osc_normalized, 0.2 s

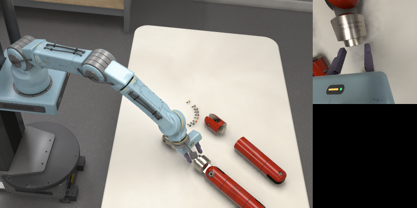R 761 -306 33, 46 -17 -87, -66 -72 -21, 47. Base. Camera 627 -1206 1317, -1 67 -74, 99 8 6

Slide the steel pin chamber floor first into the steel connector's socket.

[0.016, 0.022, 0.006, 0.000, 0.000, 0.000, 0.30, 0.000, 0.000, 0.000]
